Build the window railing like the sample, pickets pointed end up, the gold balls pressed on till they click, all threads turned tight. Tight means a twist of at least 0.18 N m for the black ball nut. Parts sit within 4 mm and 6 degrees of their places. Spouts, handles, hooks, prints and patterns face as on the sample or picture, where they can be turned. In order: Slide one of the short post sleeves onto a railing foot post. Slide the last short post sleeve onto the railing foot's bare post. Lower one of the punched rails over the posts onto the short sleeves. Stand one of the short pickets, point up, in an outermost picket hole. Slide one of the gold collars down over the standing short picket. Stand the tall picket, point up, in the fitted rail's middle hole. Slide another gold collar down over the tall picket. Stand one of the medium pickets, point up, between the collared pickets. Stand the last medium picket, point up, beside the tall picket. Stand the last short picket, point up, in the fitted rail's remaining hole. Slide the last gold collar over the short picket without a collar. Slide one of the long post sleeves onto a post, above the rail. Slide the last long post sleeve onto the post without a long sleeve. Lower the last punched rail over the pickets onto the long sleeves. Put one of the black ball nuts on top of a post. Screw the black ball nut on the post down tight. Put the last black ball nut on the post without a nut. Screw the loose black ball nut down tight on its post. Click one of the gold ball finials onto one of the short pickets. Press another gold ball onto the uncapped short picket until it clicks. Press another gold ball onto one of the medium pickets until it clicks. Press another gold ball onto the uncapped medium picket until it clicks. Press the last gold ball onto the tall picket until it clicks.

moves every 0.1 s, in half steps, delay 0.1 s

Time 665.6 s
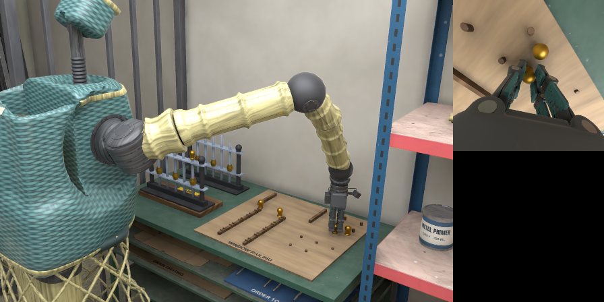C519 R608714660500600501484501401020e558571590

R498474501
R497468503
R493468506
R483468520500502500500
R466468535500504500500e490474517
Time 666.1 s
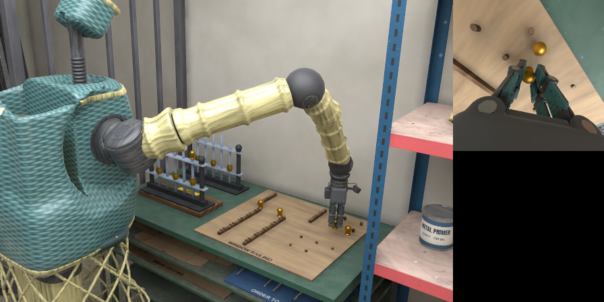C519 R607707661500600501484501401020e556566590

R449462552498506501500e484464532
R438452566498508501500e479456542
R431448572500510500500e474452547
R431448572500510500500e472454548
R431450572500510500500e470456548
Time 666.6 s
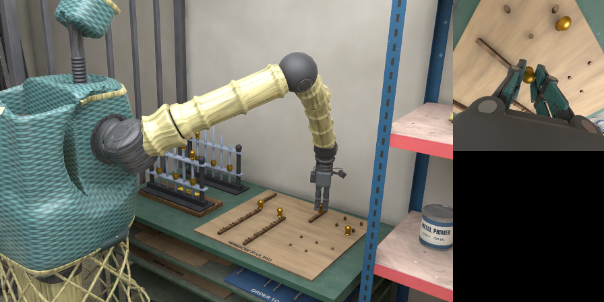C519 R592696677500600501477501403020e550554601

R431450572501510502500e469458551
R431452572501510502500e467460551
R432452574500510500500e466462549
R430450574500512500500e464464550
R431452572500512500500e463464550
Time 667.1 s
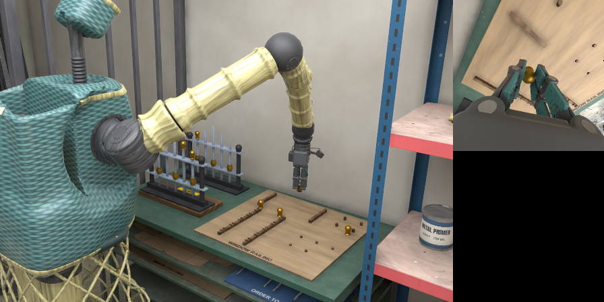C519 R575684696500600501469501405020e543545613

R431452572501512502500e461468551
R432452574501514502500e457468552
R432454574500516500500e455470553
R432454574500516500500e454472551
R432452574500516500500e454474549
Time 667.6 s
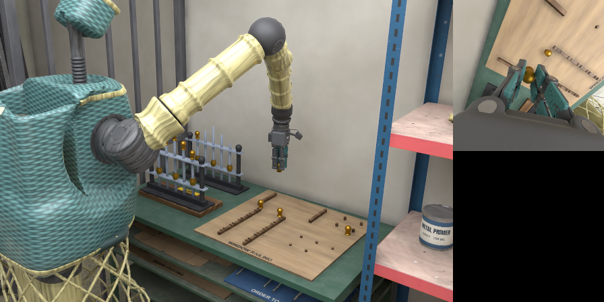C519 R555670718500600501455501411020e529534631

R432452574500516500500e452476549
R431456572500516500500e450478550
R429460572500516500500e450482550
R429464577502514499500e450488552
R429470579502512501500
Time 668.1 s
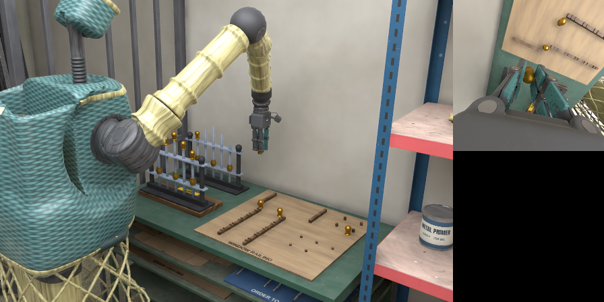C519 R538659736500600500443500418020e518529642

R430478581501508502500
R430486581500506500500e453508561
R430496581500504500500e456516563
R433506578500504500500e459522560
R444512566e467526553
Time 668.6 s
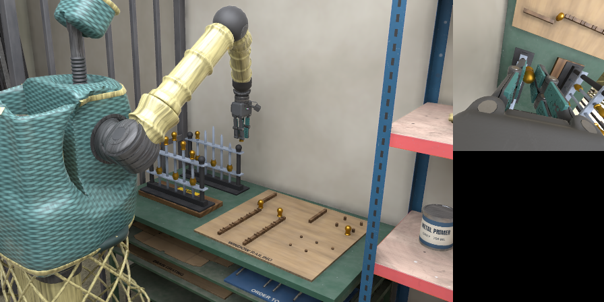C519 R517654761500600500437500423020e502532663

R459514552
R473512535
R485506519
R494502508
R496500501502500499500
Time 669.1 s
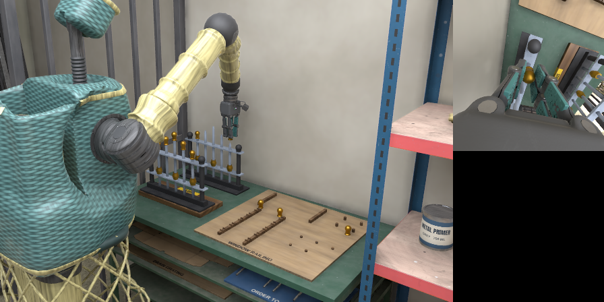C519 R508657772500600500436500423020e498536670

hold
hold
R501506498499500502500
R503514497
R502520499499500502500
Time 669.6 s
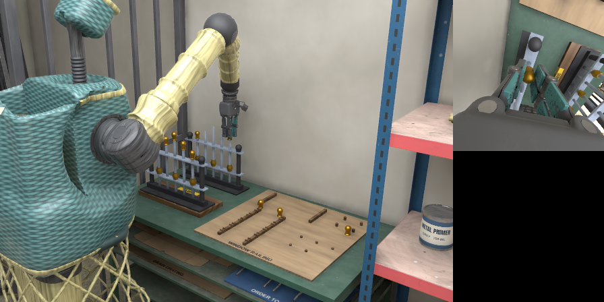C519 R508658771499600501436500423020e499537670

R500520500
R498520501
R498520501
R499520498
R502520499e507512504
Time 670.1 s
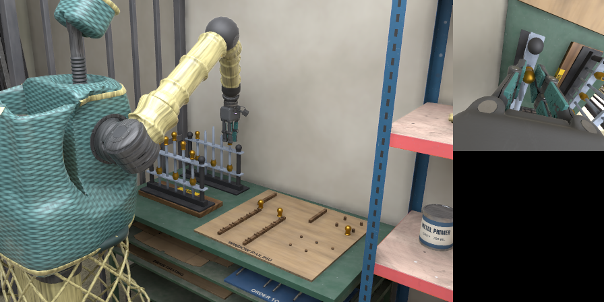C519 R508663772498600500436499423020e499539672

R500516500e509512502
R500510500
hold
hold
R500504500498500501514
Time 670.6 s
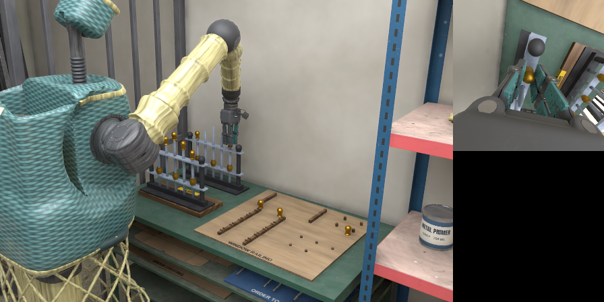C519 R509665771498600501436499423020e500541672

R499500498
R498492499
R498480499
R498460501
R499450498
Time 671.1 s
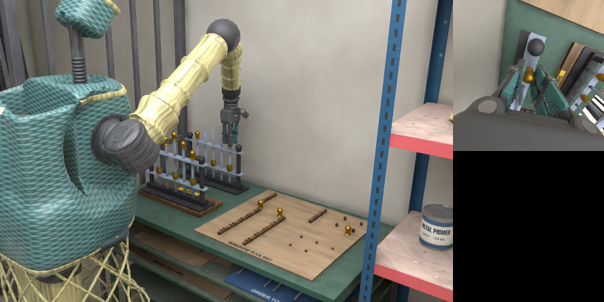C519 R509663771498600500436499423022e499539671

R508460491
R520478482500498500500
R541490463500494500500e533488463
R561492445500490500500e548486449
R574490431500488500500e553486439
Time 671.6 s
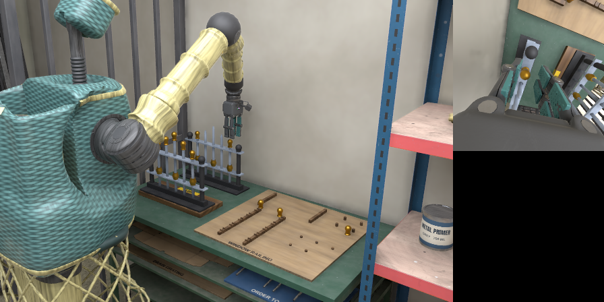C519 R513656767499600500438499422034e502535666

R578494425500486500500
R578500425500484500500
R580504425500484500506e554496434
R578508423500482500500e557502431
R579510421500480500500e553506433
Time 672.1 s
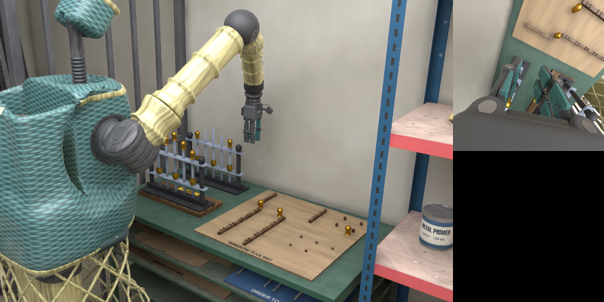C519 R534655747499600501449500414035e516532648

R579514421499480498500e550510436
R576518424498480499500e548514436
R574522426498480501500e547518439
R574528424500478500500e546520437
R574532424500476500500e546524437
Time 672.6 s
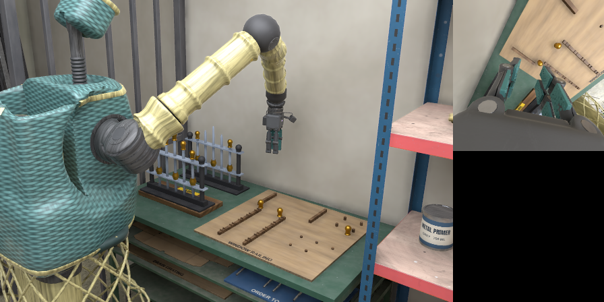C519 R555659725499600500466500406040e530535629

R572534425500476500500e545528439
R572538425499476498500e543532440
R570542426499474498500e541536440
R569544428500472500500e537538441
R567546429500470500500e536542444
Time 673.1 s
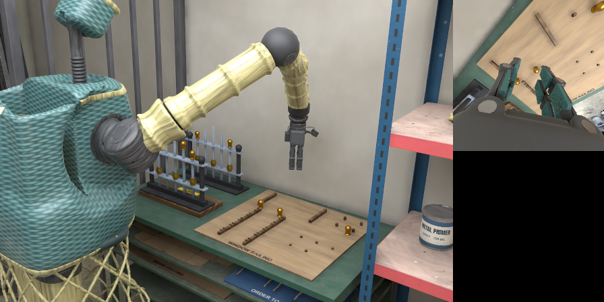C519 R576670704499600500490500401040e543543611

R565550429499470498500e536546444
R565552429499470498500
R565552429500468500500
R565552429500468500500e528550446
R565550429501468498500e526550445
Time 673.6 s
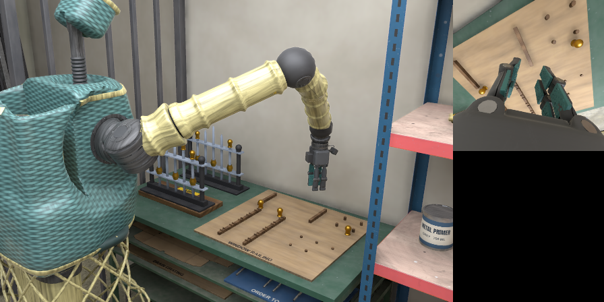C519 R596685682499600500522501402040e554559593

R567550429501466498500e524552447
R565546429500466500500e522554454
R562544432500468500500e517550458
R552538443501474498500e512540463
R542530457501480498500e509532472
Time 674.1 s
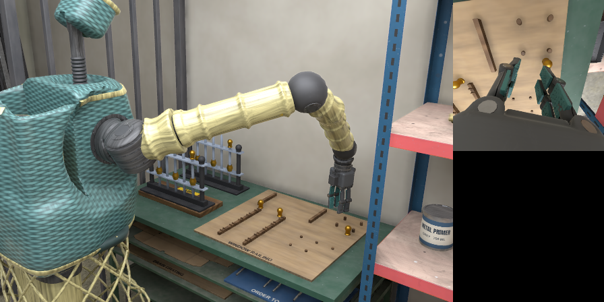C519 R612697664499600501548501413040e558571582

R527520471499486498500e506522486
R514514483499492498500e504514491
R505504494499496498500
R499500498
hold
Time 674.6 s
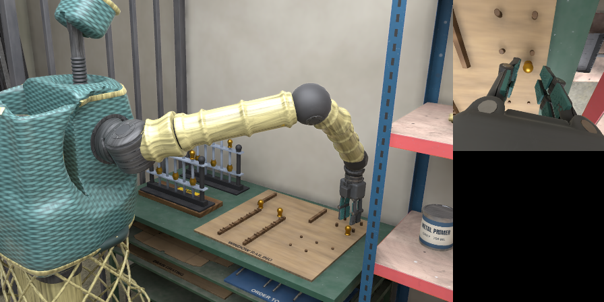C519 R619703656500600501559501419040e560576577

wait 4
R496498501
hold
hold
hold
R499512502
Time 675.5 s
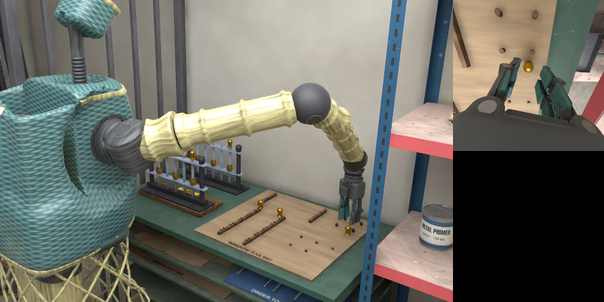C519 R619703657500600501559500419040e560576577

R499526502
R498538501
R498544501
R498536501
R500522500500500500500
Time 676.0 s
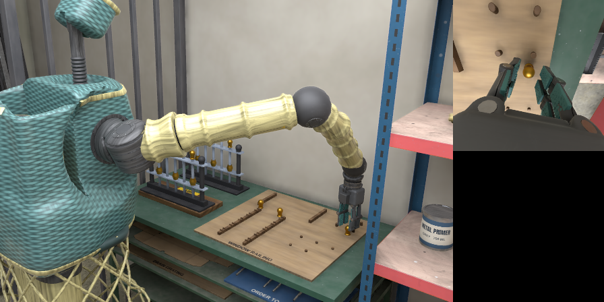C519 R619712657500600501559500419040e561581581

R498510499
hold
R498498501
R501498502500500500460
hold
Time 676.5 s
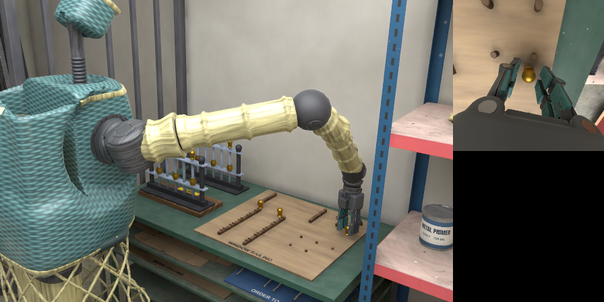C519 R619714657500600501559501419040e561582582

R498498501
hold
hold
hold
R498486501
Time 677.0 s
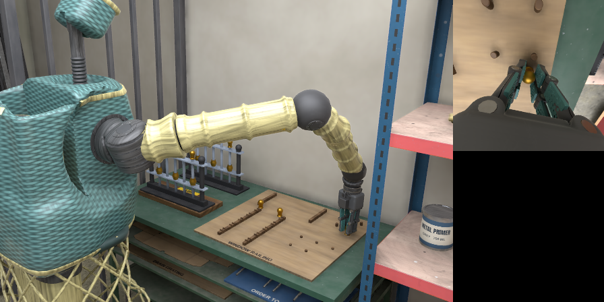C519 R619714657500600501559501419020e561582582

R498472501e498490486
R499466502
R495468504
R482468518
R466468533500498500500
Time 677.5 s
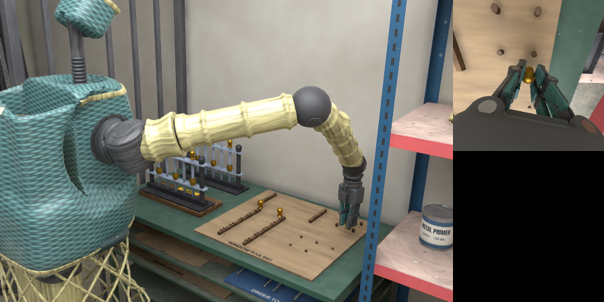C519 R617706658500600501559501419020e560577580

R447460549e492470517
R436450560500496500500
R432446566
R430446566499496502500e485458534
R430446566499494502500e484460532
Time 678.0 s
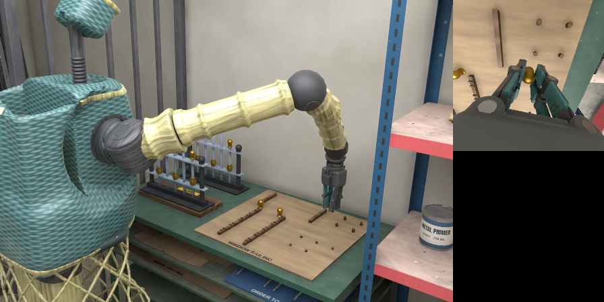C519 R601694675500600501561501421020e557566587

R430448566e485462534
R430448568500496500500e483462536
R430450568500494500500e480464539
R430450568e478464540
R428450569501496502500e479466542
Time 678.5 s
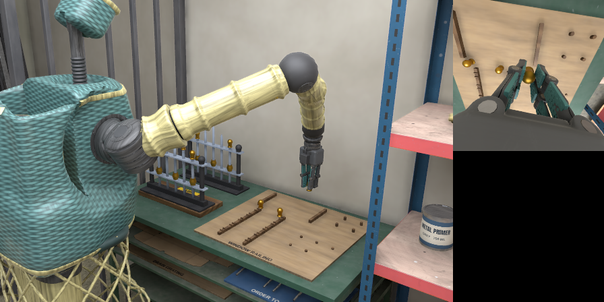C519 R582680693500600501565500424020e552556598

R428452567501494502500e479468543
R430452568500494500500e477470544
R430450568500494500500e475470545
R428452567500494500500e474472547
R428450569e472472548
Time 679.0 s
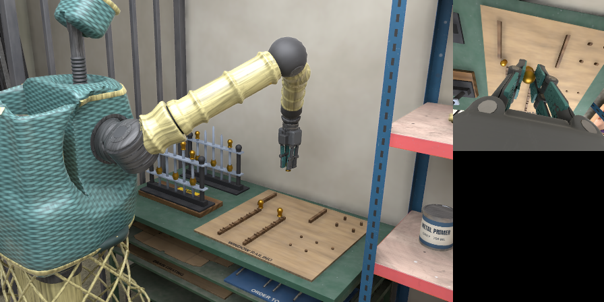C519 R565668710500600501568501427020e547549608

R430450568501496502500
R430450568501496502500
R430452566e468476547
R430452568500498500500e468480547
R430452568500496500500e466482549
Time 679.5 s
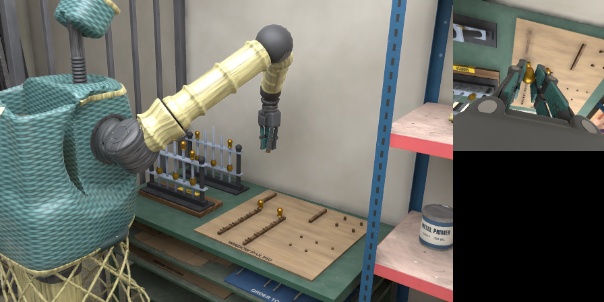C519 R546655729499600501570501429020e538541622

R428454569e463482552
R428456569502498499500e461484553
R429458571502498499500e462486555
R426462569501498502500e460490557
R427466571501498502500e457494558
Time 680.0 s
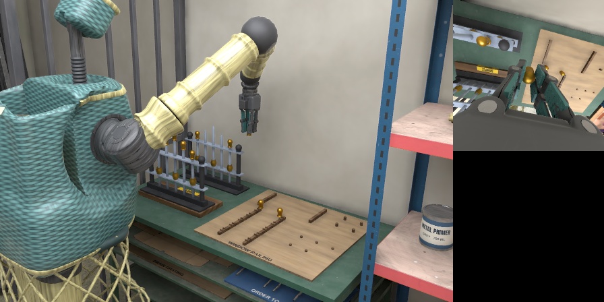C519 R524641750499600501572501431020e526536640

R425470572500498500500e455498559
R424472574e453500561
R424476574502498499500e454504563
R424484574502496499500e452510564
R424492574e449514567
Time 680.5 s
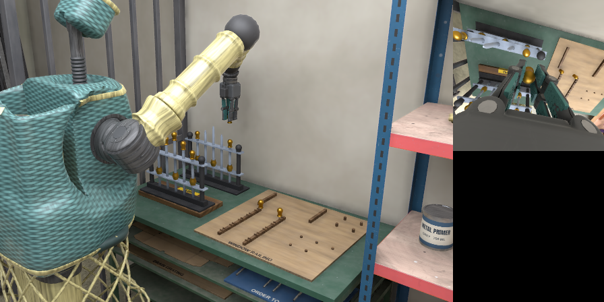C519 R504635771499600501574501433020e513537658

R424504574500498500500e447522569
R426516574500496500500e450532571
R431530570
R439542563502498501500
R454548549502498501500
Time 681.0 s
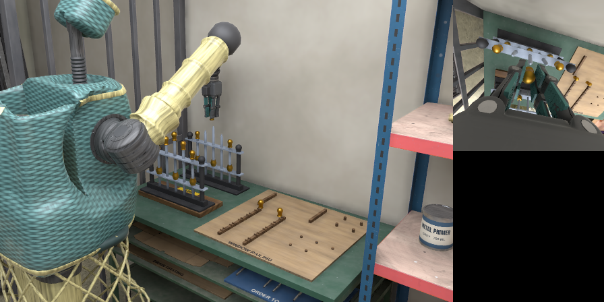C519 R486639789499600500575501434020e501543674

R468548532502498499500
R482534518502498499500
R490522509e499518511
hold
R500502500
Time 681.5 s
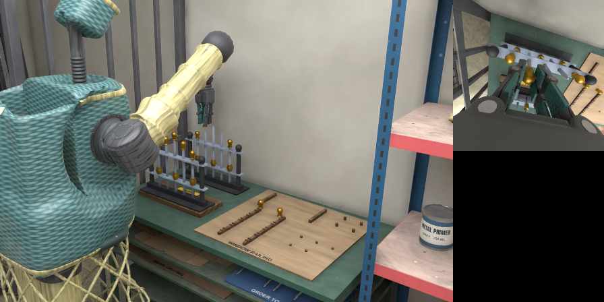C519 R480649796499600501576501435020e495552683

hold
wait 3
R502500499
hold
hold
R499498498
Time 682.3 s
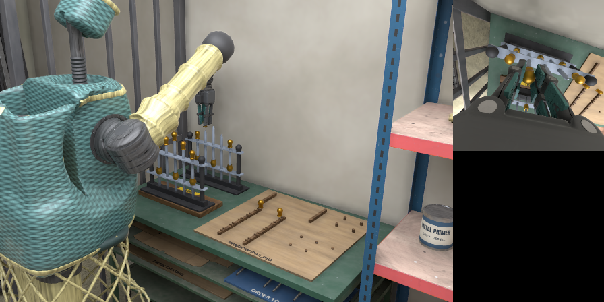C519 R480649796499600501576501435020e495552683

hold
R500500500
R500508500
R502516499
R500518500
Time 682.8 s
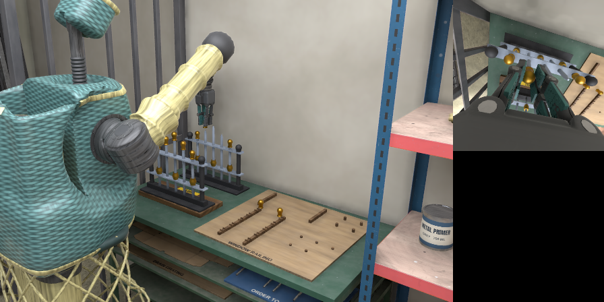C519 R480650796499600501576501435020e496552683

R499520498
R499520498
R500520500
R500520500
R500520500
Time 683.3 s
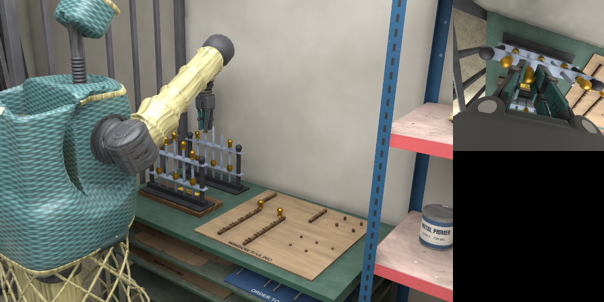C519 R480656796499600501576501435020e496555684

R500514500
R499508498
R499508498
hold
R500508500498500501500
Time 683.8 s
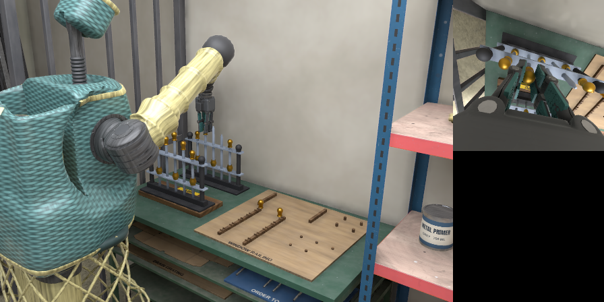C519 R480658795499600501576502435020e496556685

hold
hold
R500504500498500501514e502506501
R500498500e504504499
R500488500e503498497
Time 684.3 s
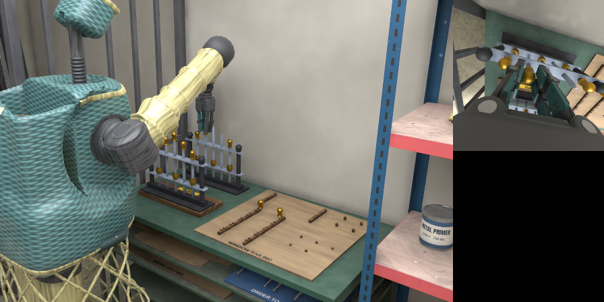C519 R480658796499600500576501435034e496556685

R499476498e500490494
R499454498e497478490
R501436496e497468484
R515428481e510458470
R530434460500498500500e525454455
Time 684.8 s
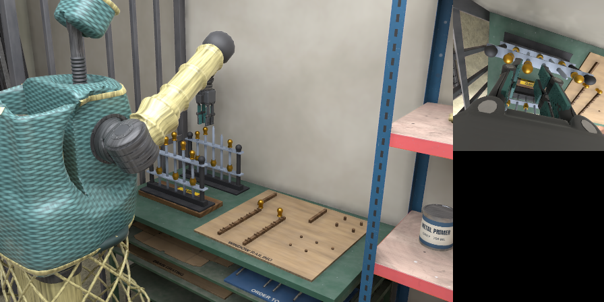C519 R481647795499600500576501435034e496552683

R549444440500494500500e540450438
R559458425500492500506e554456428
R565480417500488500500e561464422
R569500414500486500500e562476426
R567516416498484501500e560488428
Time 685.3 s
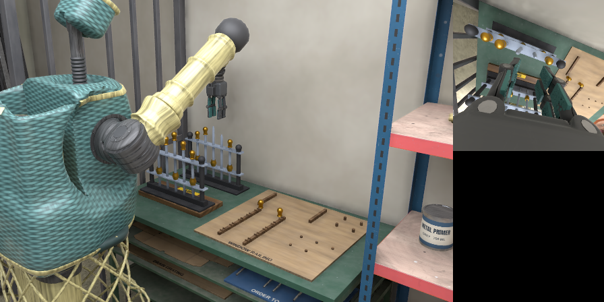C519 R497637773499600501582501443040e511538661

R566528418498484501500e560496433
R564540419498482501500e559504437
R561548422500480500500e556512440
R559556425499480498500e554518443
R558558427499480498500e551522448
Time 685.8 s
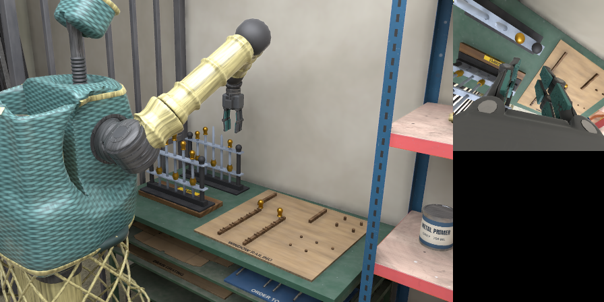C519 R513647753499600501590501456040e524539646

R557560429498478501500e550526448
R555564432498476501500e548530451
R553566433500476500500e546532451
R553568433500476500500e544534450
R553568433500474500500e542536450
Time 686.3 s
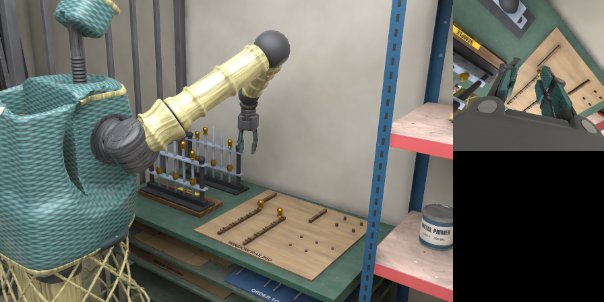C519 R530666732499600501598501479040e540548629

R553566433500472500500e540536451
R553566433500472500500e539540449
R555566430499470498500e537542448
R555566430499468498500e534542446
R553564433500468500500e533542447
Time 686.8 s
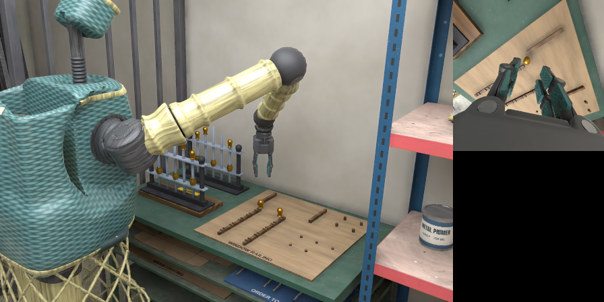C519 R543683715500600501600500504040e548557617

R553562433500470500500e530540446
R550560436500472500500e525538451
R543554446500476500500e520534461
R531542458499480498500e516530468
R521528471499486498500e510520478
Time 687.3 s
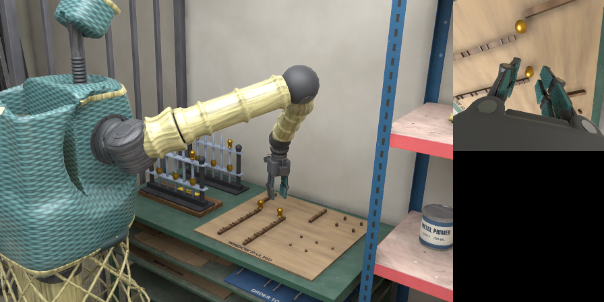C519 R557700697500600501595500532040e557570601

R512516484500492500500
R505508494
hold
R498500501499500498500
hold
